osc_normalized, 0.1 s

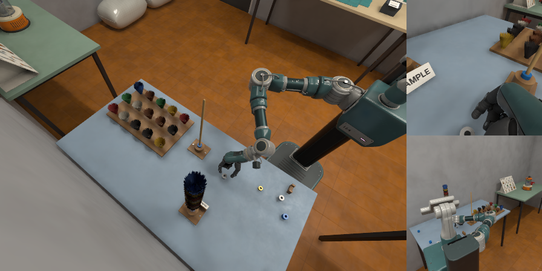R 618 -271 35, 42 19 -89, 43 -90 1, 26, tips 15 18 124, 15 75 125, 6 43 74, -10 40 66, -21 39 59. Base. Camera 938 -173 898, -38 -32 -87, -73 68 6

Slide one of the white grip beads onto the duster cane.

[0.006, -0.001, -0.022, 0.000, 0.000, 0.000, 0.46, 0.000, 0.000, 0.000, 0.000, 0.000, 0.000, 0.000, 0.000, 0.000, 0.000, 0.000, 0.000, 0.000, 0.000, 0.000, 0.000, 0.000, 0.000]
